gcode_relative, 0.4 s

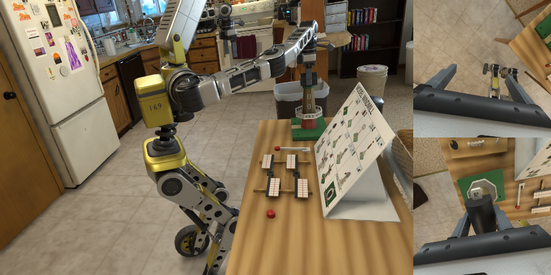R 581 -54 236, 1 1 -100, -47 -88 -1, 49. L 384 339 338, 0 0 -100, 0 -100 0, 110. Base. Camera -102 -1128 624, 17 88 -43, 95 -26 -16

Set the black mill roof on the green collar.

T1 G91 G1 X0.1 Y-0.2 Z-5.1 A0.0 B0.2 C0.0 S37.8
